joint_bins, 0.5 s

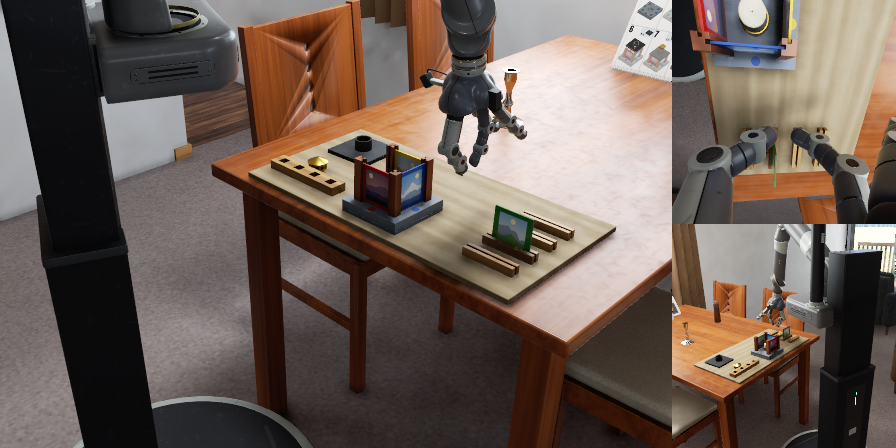R joints -2 50 -8 108 22 21 -57, 592 -25 162, 10 4 -99, 91 39 11, 15, tips 0 -20 176, 30 121 160, 0 18 178, -30 124 158. Torso joints 938. Base. Camera -96 -1181 765, 30 82 -49, 94 -35 -1

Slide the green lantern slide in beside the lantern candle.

158 151 123 84 113 159 99 26 128 128 128 128 129 128 128 128 128 128 128 128 127 128 128 128
